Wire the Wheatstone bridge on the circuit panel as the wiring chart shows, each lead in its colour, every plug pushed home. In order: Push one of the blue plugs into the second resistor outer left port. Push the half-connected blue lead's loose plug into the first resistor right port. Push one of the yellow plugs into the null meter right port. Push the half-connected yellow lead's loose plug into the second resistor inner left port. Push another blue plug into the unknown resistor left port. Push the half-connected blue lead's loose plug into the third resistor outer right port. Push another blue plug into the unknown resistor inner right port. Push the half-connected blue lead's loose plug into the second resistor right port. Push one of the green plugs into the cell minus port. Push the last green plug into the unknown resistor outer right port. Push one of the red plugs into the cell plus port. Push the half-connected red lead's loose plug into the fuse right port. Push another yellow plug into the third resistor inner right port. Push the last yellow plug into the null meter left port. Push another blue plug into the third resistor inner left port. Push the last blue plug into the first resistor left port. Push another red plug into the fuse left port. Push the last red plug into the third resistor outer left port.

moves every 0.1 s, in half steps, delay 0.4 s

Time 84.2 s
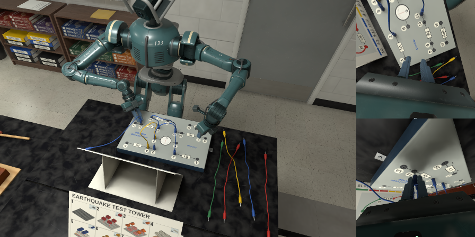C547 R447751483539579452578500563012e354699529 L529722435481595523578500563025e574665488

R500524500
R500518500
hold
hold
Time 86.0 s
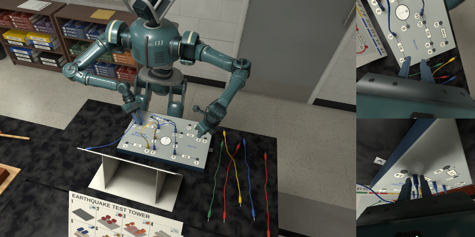C547 R447754483539579452578500563023e355701530 L529722435481595523578500563025e574665488

R480388520502502501500
R483374512503506502500e484416488
R489374504505514504504e496412475
R491390498509536504500
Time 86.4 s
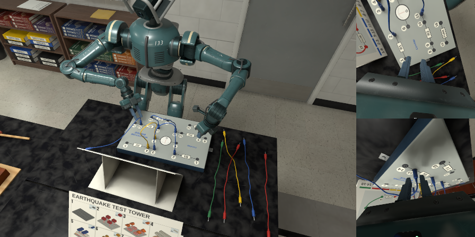C547 R444742486539578452578500563023e351695531 L529722435481595523578500563025e574665488

R494412495514558508500
R493434492518570509500
R490446490520572507500
R485452486520572503500
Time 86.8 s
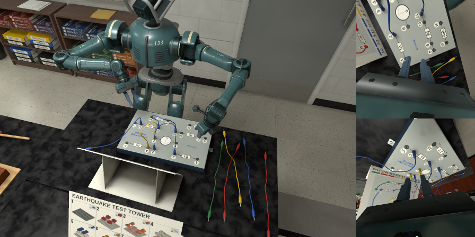C547 R441717488531581450585500552027e350678526 L529722435481595523578500563025e574664487

R481456486520572500500e546440472
R474464481521572498500e532420491
R470470477520572497500e520424503
R465476474518574493500e511440508
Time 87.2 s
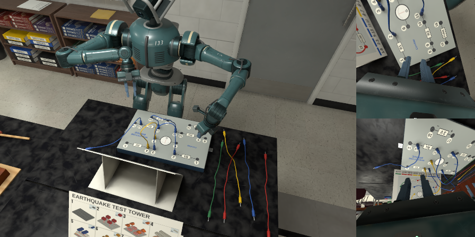C547 R439705486502588453600500504027e364666513 L529722435481595523578500563025e574664487

R462480471517572490500e504458511
R461486469514572488500e496480509
R460492470512572487500e494498505
R460496470512572484500
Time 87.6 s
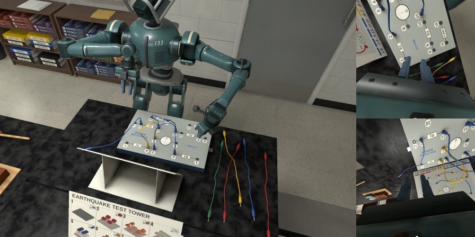C547 R433698482484594471588500453027e369652513 L529722435481595523578500563025e574665488

R458498469510572483500
R458500469508570483500
R460504470504570481500
R460508470502572481500
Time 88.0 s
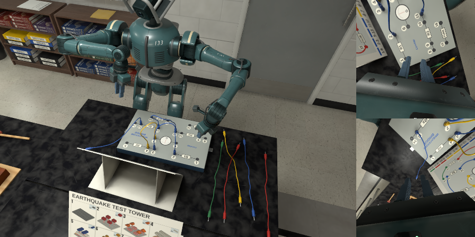C547 R425696476484598490552500415027e367650514 L529722435481595523578500563025e574664487

R460512470500572480500
R462516471497572480500
R463520473494572481500
R465524474492570481500e465516531
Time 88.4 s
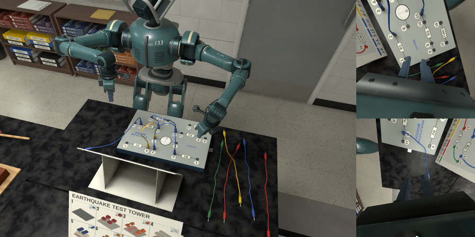C547 R416696469495600500502500400027e362653517 L529722435481595523578500563025e574664487

R466528475490570483500e463524533
R470530477486572485500e468526529
R471534478485572486500e470526530
R473536480484572488500
